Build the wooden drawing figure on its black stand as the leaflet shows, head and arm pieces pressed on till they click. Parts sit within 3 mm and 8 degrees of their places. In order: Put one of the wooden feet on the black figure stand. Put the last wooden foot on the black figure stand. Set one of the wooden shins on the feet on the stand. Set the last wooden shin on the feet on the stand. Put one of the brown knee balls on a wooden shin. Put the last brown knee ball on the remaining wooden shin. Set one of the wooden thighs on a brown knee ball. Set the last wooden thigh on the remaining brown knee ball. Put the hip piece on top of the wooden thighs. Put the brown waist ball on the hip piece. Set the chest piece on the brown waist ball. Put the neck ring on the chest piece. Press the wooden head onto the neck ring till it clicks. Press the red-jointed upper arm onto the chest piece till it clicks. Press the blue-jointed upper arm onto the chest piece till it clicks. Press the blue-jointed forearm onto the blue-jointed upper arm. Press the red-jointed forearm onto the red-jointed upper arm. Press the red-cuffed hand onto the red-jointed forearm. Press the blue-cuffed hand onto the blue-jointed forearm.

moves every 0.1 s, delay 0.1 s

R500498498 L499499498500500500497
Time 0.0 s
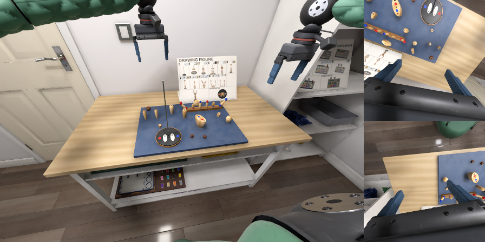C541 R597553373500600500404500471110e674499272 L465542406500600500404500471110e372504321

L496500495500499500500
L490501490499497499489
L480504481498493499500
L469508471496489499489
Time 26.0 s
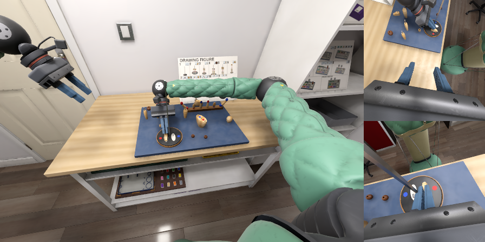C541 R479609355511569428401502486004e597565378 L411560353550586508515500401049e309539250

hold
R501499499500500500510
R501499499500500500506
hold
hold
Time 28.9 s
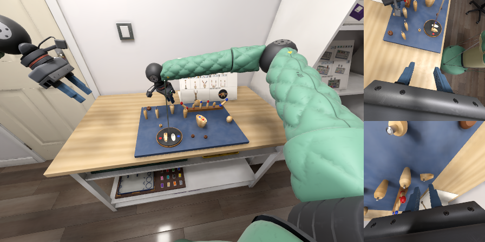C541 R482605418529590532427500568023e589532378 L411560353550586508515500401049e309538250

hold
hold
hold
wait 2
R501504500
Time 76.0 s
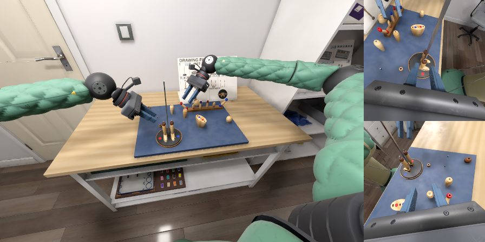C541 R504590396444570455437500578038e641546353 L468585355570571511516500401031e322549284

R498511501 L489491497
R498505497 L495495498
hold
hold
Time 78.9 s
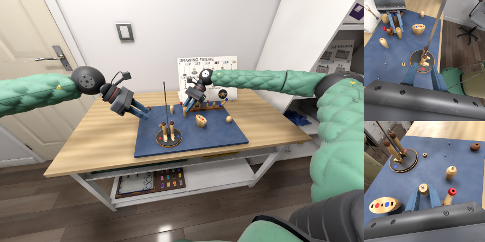C541 R501604396445571456437500578023e639552355 L462581354570571511516500401035e319548278

R491456468e501484498
R487458455500500501500e503486496
R485462450e504489496
R485464450e501489498
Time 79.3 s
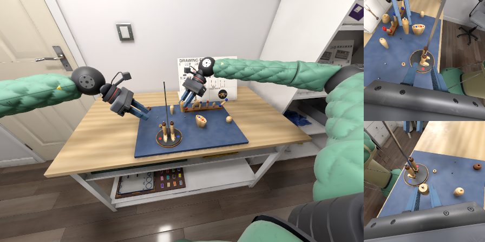C541 R497587381445571456438499578023e642545352 L462581354570571511516500401035e319548279

R484470453500499500500e498488501
R483480458e495491504
R484494469e492496507
R485506479
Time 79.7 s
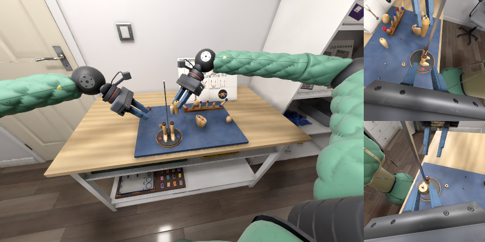C541 R490576362445571456437499578023e642539351 L462581354570571511516500401035e319548279

R488510488
R492507493
R496503496
R499500498
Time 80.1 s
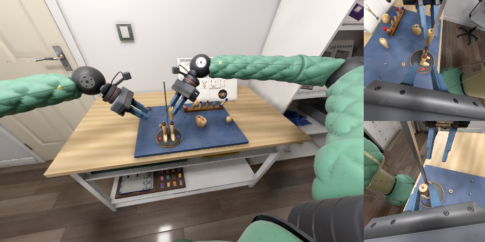C541 R486580357445571456437499578023e639540354 L462581354570571511516500401035e319548279

hold
R500499499
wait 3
R499499499501500500500
R499500499
R499502499
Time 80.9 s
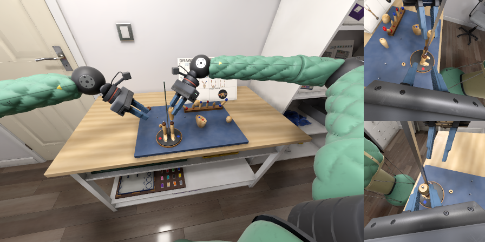C541 R486581357445571456437499578023e639540354 L462581354570571511516500401035e319548279

R500503499
R500504499
R500504499
R500503499
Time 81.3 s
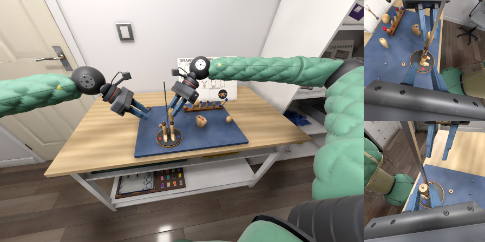C541 R486582358445571456437499578023e639540354 L462581354570571511516500401035e319548279

R500503499
R499503499
hold
R500500499
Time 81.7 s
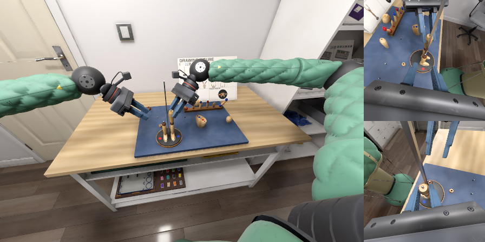C541 R486584358445571456437499578023e639541354 L462581354570571511516500401035e319548279

hold
hold
hold
R499499499500500500511
hold
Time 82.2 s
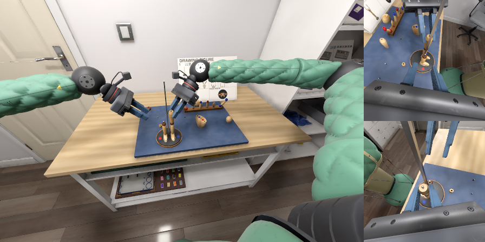C541 R486585358445571456437499578023e639542354 L462581354570571511516500401035e319548279

hold
hold
hold
hold
R504494501 L501500505
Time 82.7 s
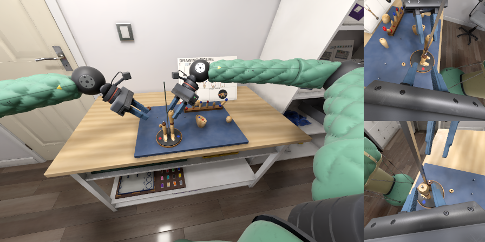C541 R486585358445571456437499578034e639542354 L462581354570571511516500401035e319548279

R508488505 L504501514
R516480511e507494493 L508503528
R522474514 L510504540
R525473511 L514506550
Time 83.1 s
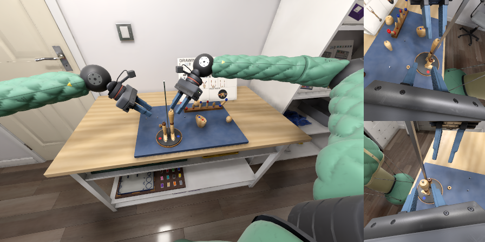C541 R491579361445571456437499578034e642540352 L465582363570571511515500401035e322549284

R523478506 L515506555500500500503e527508540
R517485503 L515507558e532508542
R510491500 L514507556e532511539
R504496499 L514510552e533513537
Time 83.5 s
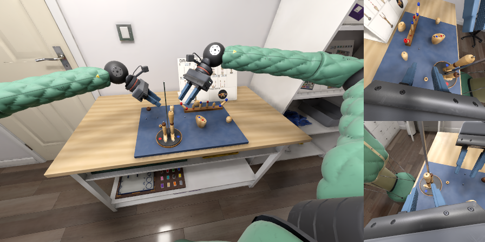C541 R499571364445571456437499578034e648538346 L471585388570571510515499401038e333551300

L515510546e531511533
L514517529e524513524
L513519515
L509515506
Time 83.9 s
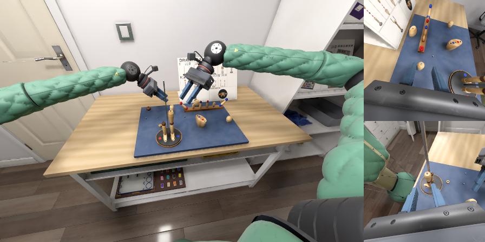C541 R500570364445571456437499578034e648539344 L478592404570571510515499401038e345555313

L505509501
L502504499
hold
hold
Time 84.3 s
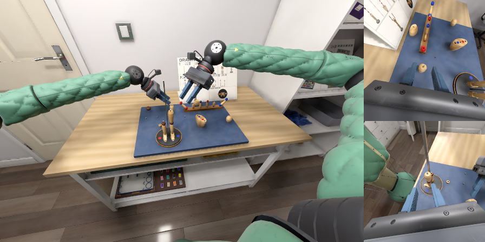C541 R500570364445571456437499578034e648539345 L480596406570571511515500401038e347558315

hold
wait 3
L501506499
L504515500
L506522501501500499500
